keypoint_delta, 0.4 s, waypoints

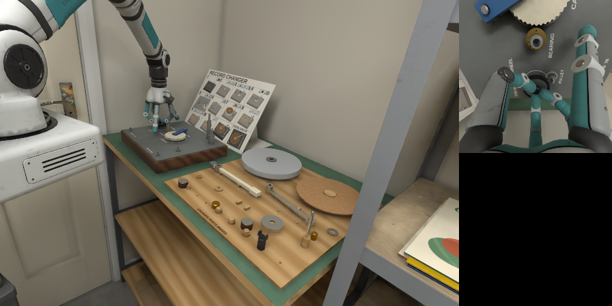R -259 362 1058, 0 100 0, -96 0 27, 10, tips 0 -12 131, 98 -32 141, 8 11 133, -7 11 132, -95 -31 143. Base. Camera 436, 3 41 91, 100 -8 0

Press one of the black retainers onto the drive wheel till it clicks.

R500492500504500499495500501t500498499i501500500m501503499r499502499l499500500 B500500500
